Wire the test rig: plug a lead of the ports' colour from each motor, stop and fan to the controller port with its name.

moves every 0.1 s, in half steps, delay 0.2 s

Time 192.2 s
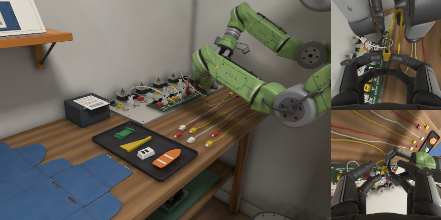C524 R548569499457584466473453416048t519469646i518533646m482521647r482482646e630545475 L535583497508561579575548455011t518514630i518487630m482494629r482506630e579558389

R494522487
R496516489
R497512493
R499506496
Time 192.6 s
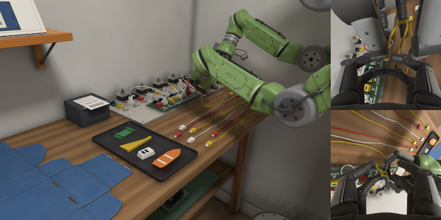C524 R546574496457583465474451417048t519469646i518533646m482521647r482482646e631548474 L535583497508561579575548455011t518514630i518487630m482494630r482506630e579558389

hold
hold
hold
Rm500493500r500507500
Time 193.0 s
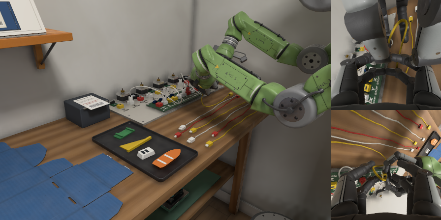C524 R546575495457583465474451417048t519469646i518533646m482521647r482482646e631548474 L535583497508561579575548455011t518514630i518487630m482494630r482506630e579558389

Rm500481493r500519492
Rm500481492r500519492
Rm500482492r500518491
Rm500483491r500518490 Lt500495498
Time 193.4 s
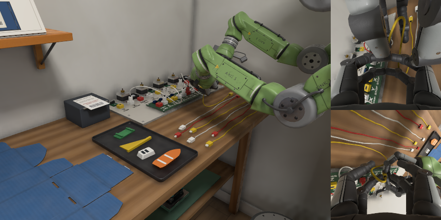C524 R546575496457583465474451417048t519469646i518533646m482510644r482492643e631548474 L535583496508561579575548455011t518514630i518487630m482494630r482506630e580558389

Rm500482490 Li500508497m500506497r500494497
Lt500494498i500509496m500508496r500492496
Lt500493497i500510495m500509495r500491495
Li500511494r500490494
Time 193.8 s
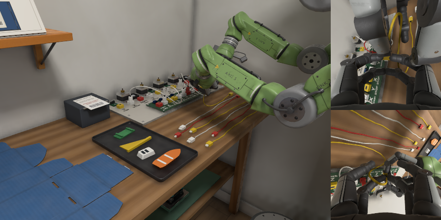C524 R546575496457583465474451417048t519469646i518533646m482509643r482492643e631548474 L535583496508561579575548455010t518513630i518487630m482494630r482506630e580558389

Lt501492496i500513494m500511494r500489493
hold
Lt500492496
hold
Lt500496498i500507497m500506497r500494497
Lt500499500i500501500m500501500r500499500
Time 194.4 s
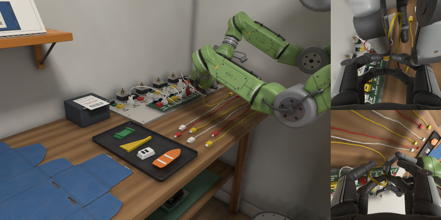C524 R546575496457583465474451417048t519469646i518533646m482509643r482492643e631548474 L535583496508561579575548455010t518513630i518488630m482494630r482506630e580558389

Lt500501500i500499500m500499500r500501500
Lt500502500i500499500m500498500r500502500
Lt500502500i500498500
Lt500503500i500498500m500497500r500502500
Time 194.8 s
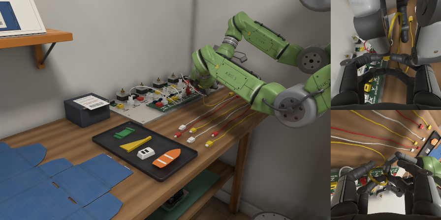C524 R546575496457583465474451417048t519469646i518533646m482509643r482492643e631548474 L535583496508561579575548455012t518515630i518486631m482493631r482507631e580558389

Lt500507500i500492500m500489500r500511500
Lm500487500r500513500
Lt500503500i500496500m500490500
hold
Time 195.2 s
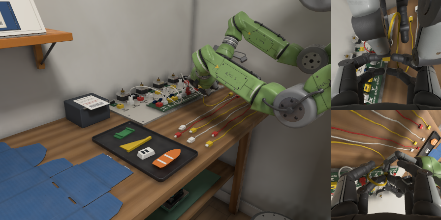C524 R546575495457583465474451417048t519469646i518533646m482509643r482492643e631548474 L535583497508561579575548455023t518520630i518481631m482486631r482513631e579558389

hold
hold
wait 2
L501494492
L499486480
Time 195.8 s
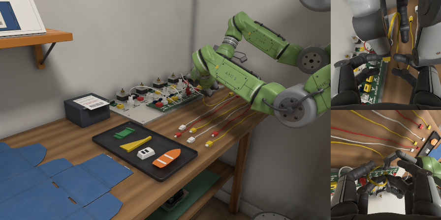C524 R546575495457583465474451417048t519469646i518533646m482509643r482492643e631548474 L535583497508561579575548455027t518522630i518479631m482479631r482521631e579558389

L502478462498504502500
L509474441493514503500
R500494500498504498500 L517480428489526506500
R493486505495514495500e489502506 L529500428480538509500
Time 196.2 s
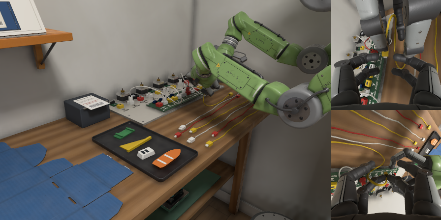C524 R546575496457583465474451417048t519469646i518533646m482509643r482492643e631548474 L536579489511562577572548451027t518522630i518479631m482479631r482521631e582557387

R486476510493526491500 L537516431476548512500
R479466517490540486500 L539522433474552512500
R475460518488548484500 L532520434476552514500
R474462514486550484500 L524518435477550517500
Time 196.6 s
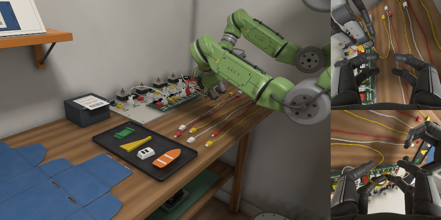C524 R543571498456584468457449425048t519469646i518533646m482509643r482492643e628546475 L543581474526574561549544425027t518522630i518479631m482479631r482521631e582554386

R471468508486550484500 L516514436479550519500
R467476503489550482500 L505514438481550521500
R464484497489550482500 L493510440482552524500
R461490492486550484500 L484508443484552524500
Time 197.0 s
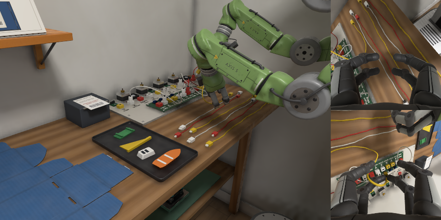C524 R536565500457587476428451452048t519469646i518533646m482509643r482492643e623540477 L546585460533586539514537408027t518522630i518479631m482479631r482521631e582550387

R458498485486550484500 L478504448488552526500
R456502481488550484500 L473502453490550527500
R455502479488552484500 L470500461494550527500
R455504479486552484500 L466496471496550528500e497496504
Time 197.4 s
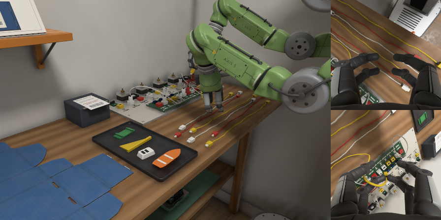C524 R527564498461590482410458486048t519469646i518533646m482509643r482492643e616536477 L541586449527594520474528408027t518522630i518479631m482479631r482521631e581548388

R455504479486550484500e454480499 L465492478500550528500e498494502
R455506479486550484500 L461490488504548529500e495500503
R455506479488550484500 L458490494506548527500e493508505
R454504481488550484500 L458486500506548527500e493510507
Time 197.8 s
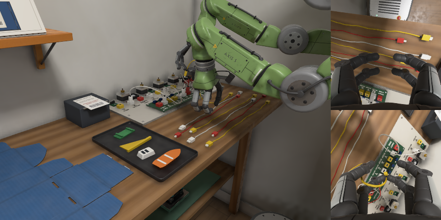C524 R517566494467593486407471524048t519469646i518533646m482509643r482492643e607531477 L533585444513598513438519424027t518522630i518479631m482479631r482521631e580548388

R455508479486550484500 L462486500506546525500e493510503
R455516479486550484500 L469488501507536521500e496508501
R462534482490544486500 L480492499504524513500e498504500
R477562488493528491500 L492496499
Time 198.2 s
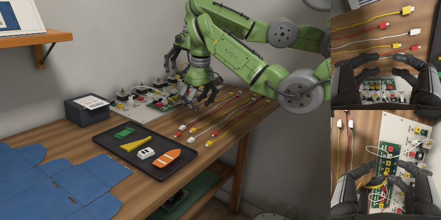C524 R507568490475596488420486558048t519469646i518533646m482509643r482492643e596525477 L524583444501599516415509448027t518522630i518479631m482479631r482521631e579549389

R491572495496514497500
R500552500
R504526501500502502500
hold
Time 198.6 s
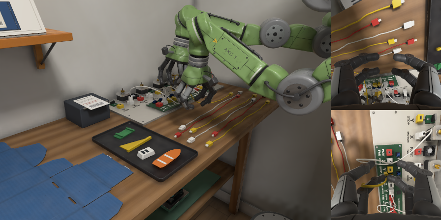C524 R504580489478597488428492569048t519469646i518533646m482509643r482492643e592527476 L522582444499599516413507452027t518522630i518479631m482479631r482521631e579549389

hold
hold
hold
hold
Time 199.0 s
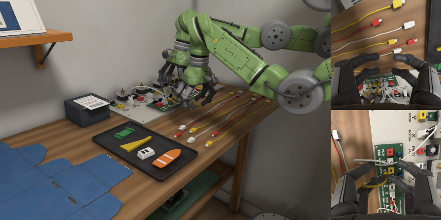C524 R504582489477597488429492569048t519469646i518533646m482509643r482492643e593528476 L523582444499599516413507452027t518522630i518479631m482479631r482521631e579549389

L502498502
R502498500
hold
hold
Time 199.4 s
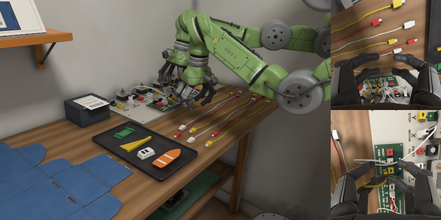C524 R504582489477597488428492569048t519469646i518533646m482509643r482492643e593528476 L523582444499599516413507452027t518522630i518479631m482479631r482521631e579549390

R495504507
R488508514502500498500
R483512516
R484512514502502500500 L502500500
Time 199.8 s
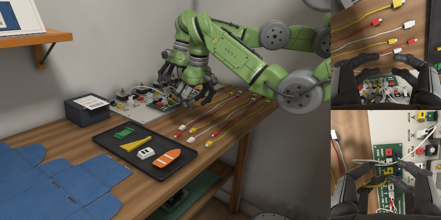C524 R503582490477597488428492569048t519469646i518533646m482509643r482492643e592528477 L523582444499599516413507452027t518522630i518479631m482479631r482521631e579549390

R491508509
R497504504
L504498499
R502500498
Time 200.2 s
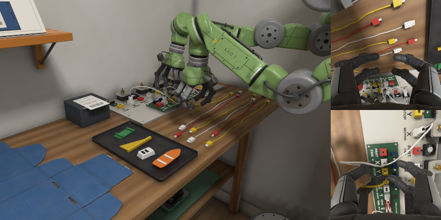C524 R500585492478597490429491570048t519469646i518533646m482509643r482492643e588527478 L523583445499599516413507452027t518522630i518479631m482479631r482521631e579549389

R502500498
hold
hold
R503500496504494499500
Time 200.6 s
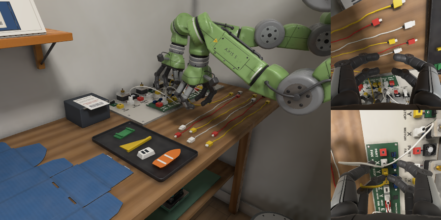C524 R500585492478597490429491570048t519469646i518533646m482509643r482492643e588528478 L523583444499599516413507452027t518522630i518479631m482479631r482521631e579549389

R501500492507490497500
R501502494
R502504498502498500500
R504506501
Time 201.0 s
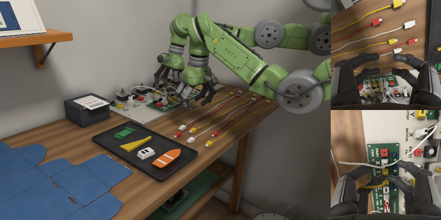C524 R500586491479597491426490566048t519469646i518533646m482509643r482492643e588527477 L523582444499599516413507452027t518522630i518479631m482479631r482521631e579549389

R504504503
R504504503
R504504501
hold
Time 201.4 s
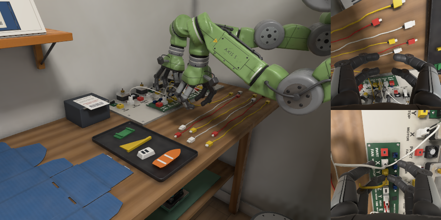C524 R500587492479597492426490566048t519469646i518533646m482509643r482492643e588528477 L523582444499599516413507452027t518522630i518479631m482479631r482521631e579549389

hold
hold
R502514498
R502524498
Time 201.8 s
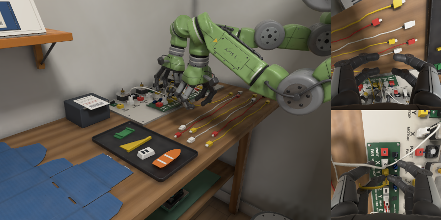C524 R500587492479597492426490566048t519469646i518533646m482509643r482492643e588528477 L523583444499599516413507452027t518522630i518479631m482479631r482521631e579549389

R505530497500502498500
R507536495
R507538495m500483492
R507534495m500482492
